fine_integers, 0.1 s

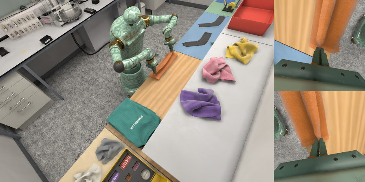R 496 -166 72, 32 1 -95, 95 0 32, 4. L 488 175 74, 33 0 -94, -94 0 -33, 4. Base. Camera 980 -900 1054, -42 39 -82, 80 59 -12
49619,-16565,7200,20399,20507,3480,432,48765,17526,7392,-20362,20346,-3461,379,0,0,0

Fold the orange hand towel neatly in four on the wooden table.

47076,-16543,5470,20027,20164,3959,0,46154,17519,5638,-20050,20016,-3974,0,9,3,1
